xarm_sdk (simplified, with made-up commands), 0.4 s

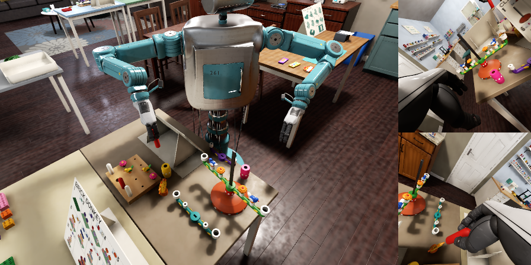R 486 -316 1070, -1 5 -100, 98 21 0, 13, tips 15 31 124, 22 59 125, 4 59 125. L 400 251 926, 21 -14 -97, -79 56 -26, 59, tips 15 -10 124, 21 -83 125, 4 -84 125. Base. Camera 1112 -171 1628, -74 3 -67, 7 100 -3
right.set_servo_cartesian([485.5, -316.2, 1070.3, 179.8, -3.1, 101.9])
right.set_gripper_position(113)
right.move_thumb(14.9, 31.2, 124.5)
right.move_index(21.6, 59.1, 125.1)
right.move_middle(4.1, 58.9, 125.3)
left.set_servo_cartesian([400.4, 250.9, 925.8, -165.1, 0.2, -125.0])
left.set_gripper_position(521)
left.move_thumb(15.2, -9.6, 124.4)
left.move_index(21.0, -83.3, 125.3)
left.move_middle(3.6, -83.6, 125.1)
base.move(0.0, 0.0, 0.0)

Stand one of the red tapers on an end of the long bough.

right.set_servo_cartesian([478.0, -217.5, 1086.8, 179.9, -2.5, 120.8])
right.set_gripper_position(0)
right.move_thumb(15.1, 39.9, 121.6)
right.move_index(21.1, 54.4, 123.5)
right.move_middle(4.3, 55.2, 123.7)
left.set_servo_cartesian([400.1, 250.8, 926.0, -165.1, 0.2, -125.1])
left.set_gripper_position(520)
left.move_thumb(15.3, -8.9, 124.3)
left.move_index(20.9, -84.3, 125.2)
left.move_middle(3.6, -83.7, 125.2)
base.move(0.1, 0.1, 0.0)
